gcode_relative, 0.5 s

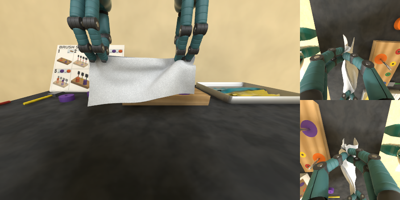R 429 -73 172, -1 0 -100, -100 -1 1, 0, tips 0 -14 143, 12 2 142, -12 -2 145. L 428 103 173, -1 1 -100, 100 -1 -1, 0, tips 0 -9 140, 12 -21 145, -12 -21 145. Base. Head 0 20. Camera 192 0 156, 94 0 -34, 0 -100 0

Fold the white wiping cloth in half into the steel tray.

T1 G91 G1 X0.0 Y0.0 Z0.0 A0.0 B0.0 C0.0 S0.4
M100 (base) 8.9 -90.0 0.2
